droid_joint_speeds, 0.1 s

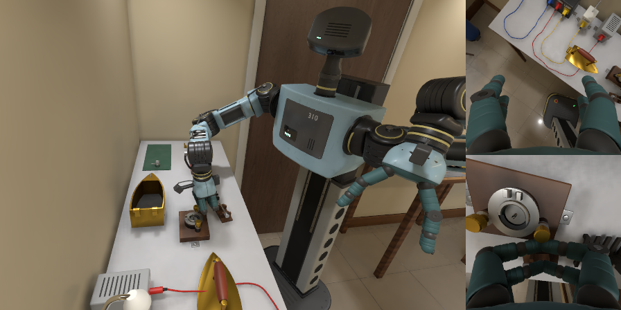R joints 57 27 -68 100 69 -101 164, 412 -70 35, -12 2 -99, -14 -99 0, 0, tips 18 -6 104, 19 4 103, -19 4 106, -19 -4 107. L joints 70 120 -32 139 -68 86 -46, 312 376 319, 43 8 -90, 27 -96 4, 112, tips 19 66 131, 19 -66 131, -19 -66 131, -19 66 131. Torso joints 661. Base. Camera 720 496 583, -51 -73 -46, -84 53 10

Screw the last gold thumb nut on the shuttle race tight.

[0.00, 0.00, 0.00, 0.00, 0.00, 0.00, 0.00, 1.00, 0.000, -0.050, 0.038, 0.000, 0.055, 0.060, 0.000, 0.064, 0.078, 0.000, -0.060, 0.077, 0.00, 0.00, 0.00, 0.00, 0.00, 0.00, 0.00, 0.00, 0.000, 0.000, 0.000, 0.000, 0.000, 0.000, 0.000, 0.000, 0.000, 0.000, 0.000, 0.000, 0.000, 0.000, 0.000, 0.00]
